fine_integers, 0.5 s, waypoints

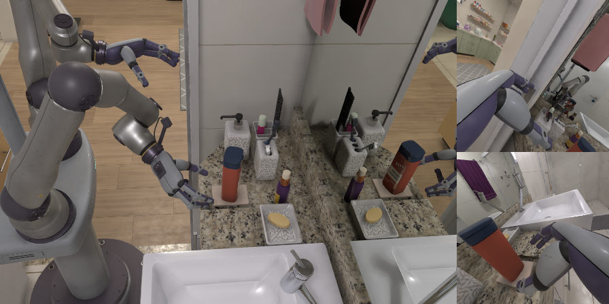R 463 -223 59, 82 -6 -57, -7 -100 0, 85, tips 17 1 137, 27 102 138, 6 102 138, -11 30 88. L 379 42 263, 69 -63 -36, -71 -69 -14, 106, tips 17 12 136, 28 -115 137, 5 -116 138, -18 -116 134. Camera 353 -892 883, 17 68 -71, 98 -20 5
46338,-22259,5893,27542,-1052,14440,8488,1696,52,13669,2714,10181,13786,550,10199,13763,-1086,3039,8823,37899,4171,26276,21179,-10130,15394,10560,1655,1209,13575,2840,-11489,13726,550,-11558,13783,-1765,-11606,13377

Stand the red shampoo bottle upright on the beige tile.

43973,-23456,6490,27700,-550,14556,8492,1705,121,13669,2711,10192,13782,550,10248,13755,-1089,3046,8808,37915,4160,26282,21202,-10123,15403,10560,1655,1208,13576,2840,-11489,13726,550,-11558,13784,-1765,-11606,13377
